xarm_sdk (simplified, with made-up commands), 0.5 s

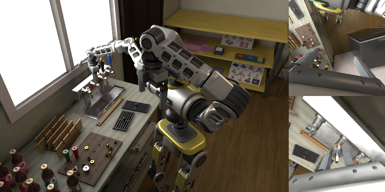R 156 -725 231, 0 0 -100, -12 -99 0, 32. L 280 136 643, 0 0 -100, 0 100 0, 110. Base. Camera 665 661 1124, -45 -67 -59, -82 57 -1
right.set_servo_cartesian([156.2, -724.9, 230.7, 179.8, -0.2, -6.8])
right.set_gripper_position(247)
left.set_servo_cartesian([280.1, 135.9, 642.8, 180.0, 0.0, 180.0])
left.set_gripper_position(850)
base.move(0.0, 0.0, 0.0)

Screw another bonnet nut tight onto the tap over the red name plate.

right.set_servo_cartesian([156.2, -725.0, 230.6, 180.5, 0.1, -70.5])
right.set_gripper_position(2)
